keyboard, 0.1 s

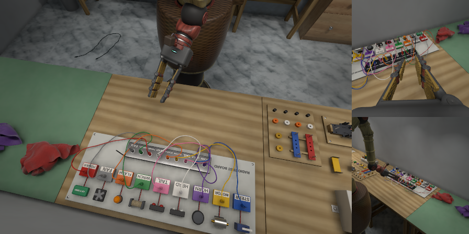R -67 486 313, -43 57 -70, -85 0 53, 30. Base. Camera 680, -1 91 42, 100 1 0

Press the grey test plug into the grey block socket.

esc
